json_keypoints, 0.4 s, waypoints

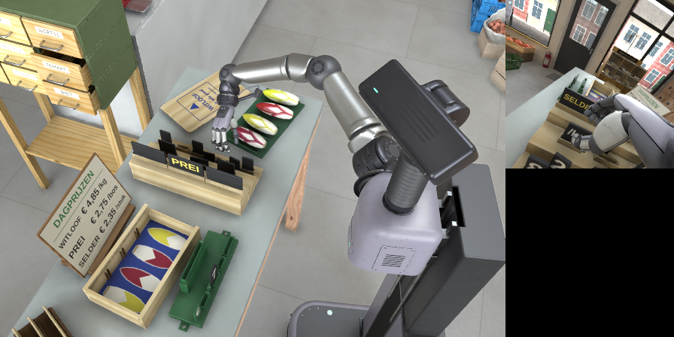R 454 -330 1004, -27 34 -90, 43 88 21, 36, tips 13 15 104, 17 63 106, 3 63 105, -11 64 103. Base. Camera 294 584 2123, 6 -60 -80, -99 -11 0
{"arm": {"points": [486.5, -371.4, 1111.3, 441.8, -354.5, 997.8, 465.7, -305.5, 1009.3], "thumb": [12.5, 14.9, 104.4], "index": [17.4, 63.3, 105.6], "middle": [3.4, 63.1, 105.2], "ring": [-10.6, 64.2, 102.6]}, "base": [0.0, 0.0, 0.000]}

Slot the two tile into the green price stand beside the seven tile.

{"arm": {"points": [490.2, -378.7, 1066.4, 435.8, -367.0, 956.5, 454.3, -315.8, 966.7], "thumb": [12.4, 15.0, 104.4], "middle": [3.1, 63.2, 105.2], "ring": [-10.6, 63.4, 102.5]}, "base": [-0.2, -0.1, 0.000]}
